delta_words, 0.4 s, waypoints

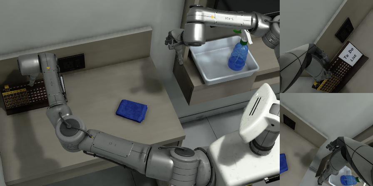R 203 1309 1182, 0 100 0, -31 0 95, 104, tips 9 -10 133, 25 112 135, 7 113 135, -11 113 131. L -386 1458 1138, -18 98 -8, 10 -6 -99, 34, tips 14 -25 134, 25 -76 136, 6 -75 135, -11 -76 132. Camera 1613, 4 80 60, 100 -5 0

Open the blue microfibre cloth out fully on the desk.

R right 0 tipaway 0 L right 42 up 38 near 25 cw 15 tipright 5 open 1t500500500i500499500m500501500r500500500
